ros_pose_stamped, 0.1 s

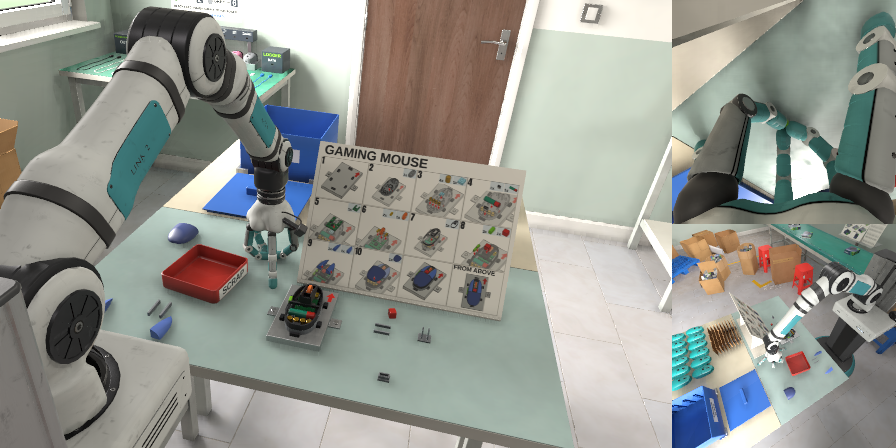R 686 -29 1, 0 0 -100, -6 100 0, 5, tips 0 -9 132, 106 -35 135, 6 8 133, -7 9 133, -106 -35 135. Base. Camera -242 -345 659, 85 16 -50, 22 -97 7
pose: {position: {x: 0.6859, y: -0.0288, z: 0.0008}, orientation: {x: 0.028, y: -1.000, z: -0.001, w: 0.001}}
gripper: {position: 0.0047}
thumb: {thumb_x: 0.0000, thumb_y: -0.0090, thumb_z: 0.1325}
index: {index_x: 0.1058, index_y: -0.0345, index_z: 0.1352}
middle: {middle_x: 0.0063, middle_y: 0.0084, middle_z: 0.1331}
ring: {ring_x: -0.0073, ring_y: 0.0089, ring_z: 0.1329}
little: {little_x: -0.1062, little_y: -0.0346, little_z: 0.1349}
base: {forward: 0.0000, left: 0.0000, turn_left: 0.000}

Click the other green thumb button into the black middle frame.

pose: {position: {x: 0.6858, y: -0.0286, z: -0.0001}, orientation: {x: 0.028, y: -1.000, z: -0.001, w: 0.000}}
gripper: {position: 0.0000}
thumb: {thumb_x: 0.0000, thumb_y: 0.0026, thumb_z: 0.1216}
index: {index_x: 0.0997, index_y: -0.0325, index_z: 0.1397}
middle: {middle_x: -0.0014, middle_y: -0.0013, middle_z: 0.1229}
ring: {ring_x: 0.0005, ring_y: -0.0003, ring_z: 0.1236}
little: {little_x: -0.1003, little_y: -0.0326, little_z: 0.1399}
base: {forward: 0.0000, left: -0.0002, turn_left: 0.000}
